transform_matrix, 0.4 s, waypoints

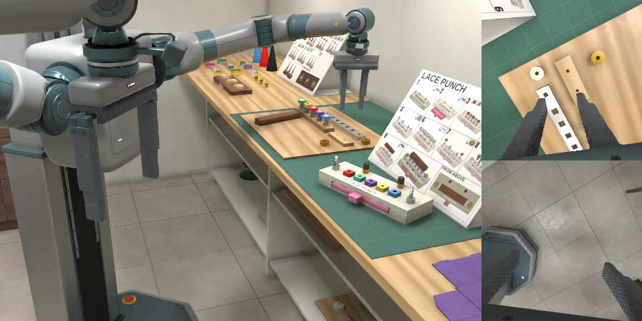R 400 -450 1072, 0 0 -100, 0 -100 0, 128. L 565 568 929, -1 3 -100, -94 -34 0, 46. Base. Camera 774 -987 1382, -32 86 -39, 94 35 0
right matrix: 1.000 0.001 -0.002 0.400 0.001 -1.000 0.002 -0.450 -0.002 -0.002 -1.000 1.072; gripper: 0.128
left matrix: 0.343 -0.939 -0.013 0.565 -0.939 -0.343 0.030 0.568 -0.032 0.002 -0.999 0.929; gripper: 0.046
base: 0.000 0.000 0.000

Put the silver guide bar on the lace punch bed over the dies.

right matrix: 1.000 0.001 -0.001 0.400 0.001 -1.000 0.001 -0.450 -0.001 -0.001 -1.000 1.072
left matrix: 0.563 -0.827 -0.008 0.530 -0.827 -0.563 0.005 0.669 -0.009 0.004 -1.000 0.897
